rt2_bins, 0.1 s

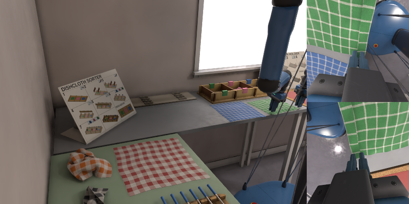R 248 -235 34, 14 -1 -99, 99 0 14, 10. L 248 -20 34, 13 0 -99, -99 0 -13, 7. Base. Camera -765 1124 629, 87 -32 -38, -34 -94 0

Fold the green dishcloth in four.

0 128 128 128 128 128 128 167 128 128 128 128 128 128 169 128 128 128
